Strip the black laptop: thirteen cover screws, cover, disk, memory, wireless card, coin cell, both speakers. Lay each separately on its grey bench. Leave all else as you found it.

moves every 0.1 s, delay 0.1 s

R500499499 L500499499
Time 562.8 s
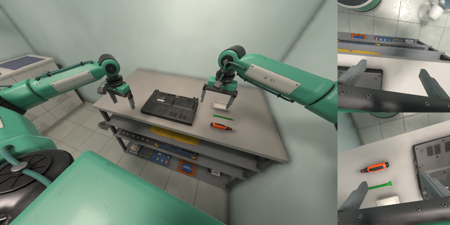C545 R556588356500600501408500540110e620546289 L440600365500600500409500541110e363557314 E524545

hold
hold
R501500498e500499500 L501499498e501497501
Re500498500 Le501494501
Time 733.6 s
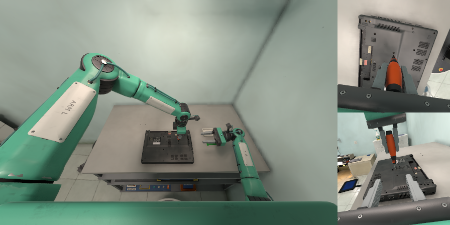C546 R554657349401512499499500600050e594647257 L517652348500600500502500400026e445539332 E500546

L499505499
L499510499
L499511499e504509501
L499509499e505505500
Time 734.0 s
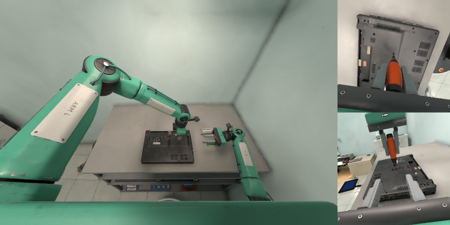C546 R554657349401512499499500600050e594647257 L517656348500600500501500400026e446542332 E500546

L499506499e503505500
L499503499
hold
L499499499
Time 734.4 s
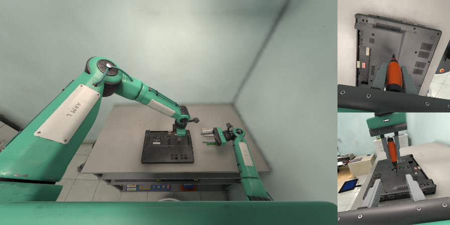C546 R554656349401512499499499600050e594647257 L517657348500600500502500400026e447542332 E500546

L499495499
L499491499
L499489499
L499490498
L499491499
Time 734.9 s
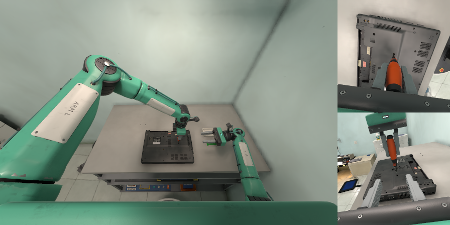C546 R554656349401512499499500600050e594647257 L517654348500600500502500400026e446540332 E500546

L499492499
L499495499
hold
hold
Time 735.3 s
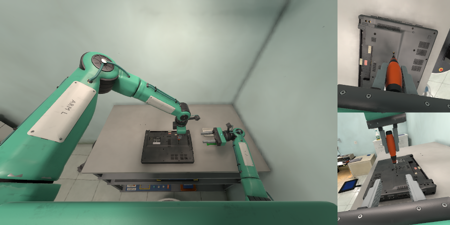C546 R554656349401512499499500600050e594647257 L517652348500600500501500400026e446539332 E500546

L491499505502512501500
L481498511504526502500e489499501
L471499518507539503500e477500501
L463500523509550505500e461517503
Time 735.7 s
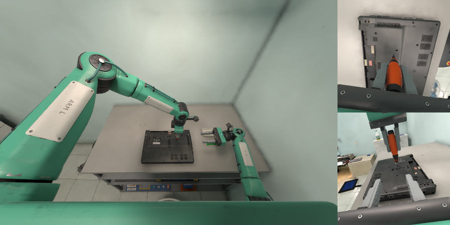C546 R554657349401512499499499600050e594647257 L512652351498600504476504403026e440538332 E500546

L459501526509555507500e450521501
L458500527509555507500e455516498
L459500526509555510500e459515496
L460500526509555513500e461514494
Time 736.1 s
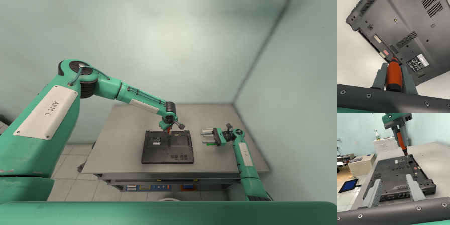C546 R555657349401512499499500600050e595647257 L495653363499598519412508452026e420546331 E500546

L459501526509554516500e467508493
L459502526509554517500e468510492
L461505526509551517500e468515491
L463512524509547517500e468522490
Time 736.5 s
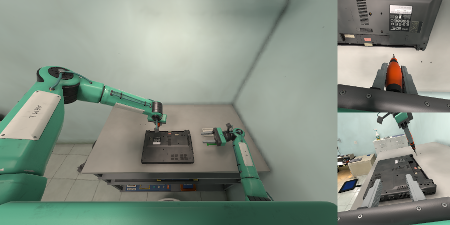C546 R555657349401512499499500600050e594647257 L478654375498594534406487530026e405550327 E500546

Re500500502 L467519522508541517500e477525492
L472523521507535516500e486523494
Re500500502 L478521516506528513500e491520496
L484516511504520510500e492520495
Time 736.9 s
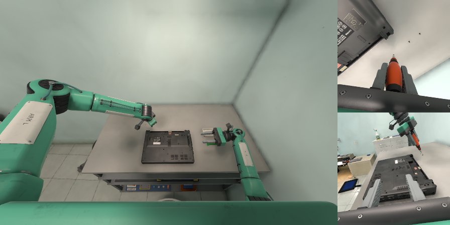C546 R555656349401512499499500600050e595647257 L465662384499589545443463573026e397559324 E500546

L491509504502511505500e494514496
L497507498501503502500
L501503497
L501502497
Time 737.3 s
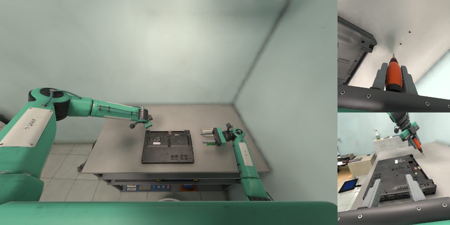C546 R555657349401512499499500600050e595647257 L462667386499588547456457579026e396564323 E500546

L500502496
L500502495
L500500496
L500498495
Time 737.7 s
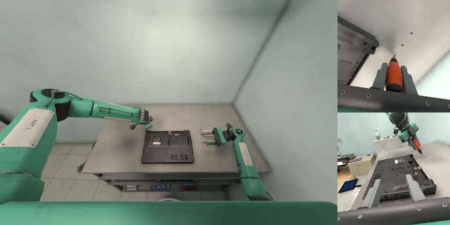C546 R555657349401512499499500600050e595647257 L462668385499588547456457579026e396564323 E500546

L500494494
L500489494
L500484495
L499480496
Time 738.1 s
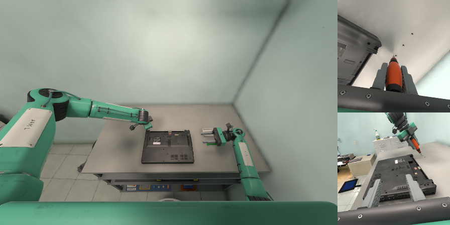C546 R555657349401512499499499600050e595647257 L462665383499588547456457579026e394562322 E500546

L499479497
L500482498e499488500
L500489499e501492501
Le502497501
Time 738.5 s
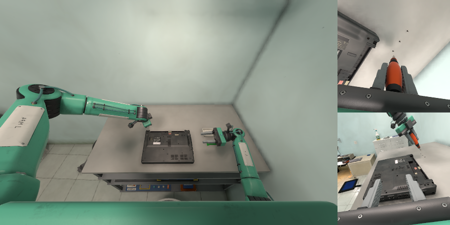C546 R555657349401512499499499600050e595647257 L462658382499588547456457579026e392558322 E500546

hold
hold
hold
hold
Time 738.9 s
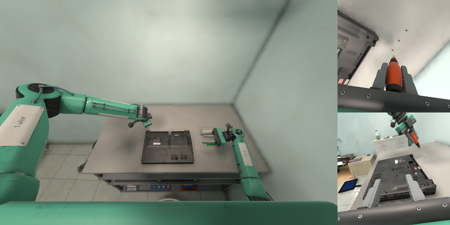C546 R555658349401512499499499600050e595647257 L462658382499588547456457579026e392558322 E500546

L500498499
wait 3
L507498496499510503500
L516498494497521508500
L526497492495533513500e520493510
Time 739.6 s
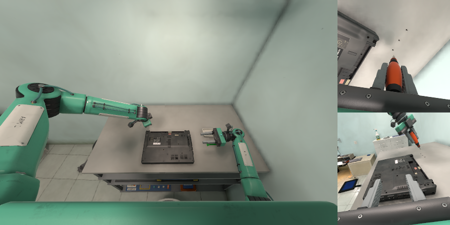C546 R555658349401512499499500600050e595647257 L464658381501589546466457583026e395556323 E500546

L534496489494543518500e528491512
Re500499503 L539495488493548519500e532493513
Re500499503 L540495489493548519500e536496513
L541497488493549519500
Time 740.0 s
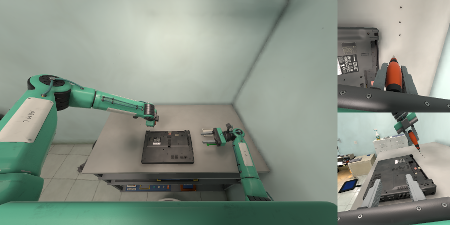C546 R555657349401512499499499600050e595647257 L479656378504593535532465588026e407553328 E500546

L541496488493550518500
L540496488494550515500
L539497488494551512500
L537497488494551509500e532504505
